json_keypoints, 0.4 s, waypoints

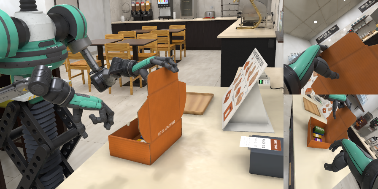R 448 -243 153, 9 15 -98, 57 80 17, 55, tips 15 12 124, 24 82 126, 6 82 125, -10 40 66, -22 39 59. L 576 7 245, 81 -10 -58, -57 7 -82, 86, tips 15 3 125, 24 -99 125, 7 -97 125, -10 -41 65, -21 -39 60. Base. Camera 943 -921 495, -43 86 -28, 90 43 -5
{"right": {"points": [437.1, -260.7, 271.0, 426.9, -273.3, 146.3, 469.5, -213.0, 159.3], "thumb": [15.0, 12.0, 124.3], "index": [23.5, 82.3, 125.6], "middle": [6.3, 81.6, 125.4], "ring": [-9.8, 40.1, 65.6], "little": [-21.6, 38.9, 59.2]}, "left": {"points": [479.0, 19.1, 314.4, 545.5, 10.8, 201.5, 606.6, 3.2, 288.3], "thumb": [15.1, 3.4, 124.6], "index": [24.0, -99.0, 125.1], "middle": [6.5, -97.0, 125.4], "ring": [-10.1, -40.7, 65.3], "little": [-21.2, -38.8, 59.9]}, "base": [0.0, 0.0, 0.000]}

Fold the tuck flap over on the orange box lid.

{"right": {"points": [437.0, -260.5, 270.8, 426.8, -273.0, 146.1, 469.3, -212.9, 159.0], "thumb": [15.1, 12.2, 124.3], "index": [23.6, 82.0, 125.6], "middle": [6.3, 81.2, 125.5], "ring": [-9.8, 39.9, 65.2], "little": [-21.4, 38.8, 58.4]}, "left": {"points": [460.2, 20.2, 280.0, 543.4, 10.0, 181.7, 587.7, 4.3, 266.4], "thumb": [15.2, 3.3, 124.6], "index": [23.1, -94.6, 126.0], "middle": [6.5, -97.2, 125.4], "ring": [-10.1, -40.7, 65.5], "little": [-21.5, -38.9, 59.3]}, "base": [-0.1, 0.0, 0.000]}
